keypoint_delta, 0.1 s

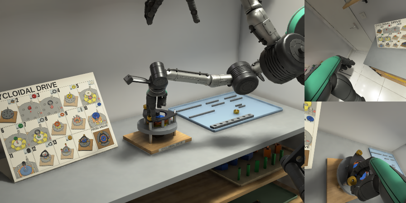R -2 643 1639, -1 100 0, -5 0 100, 14, tips 10 33 123, 24 64 125, 6 59 124, -10 42 56, -22 42 51. L 52 206 1199, 0 100 -1, 100 0 3, 96, tips 15 12 123, 21 -106 124, 4 -106 125, -13 -107 122, -28 -104 102. Base. Camera 1572, 0 34 94, 100 0 0

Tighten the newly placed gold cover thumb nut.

R499500500499501514501501487t511514496i498493498m500497499r500501499l501500500 L499500500 B500500500
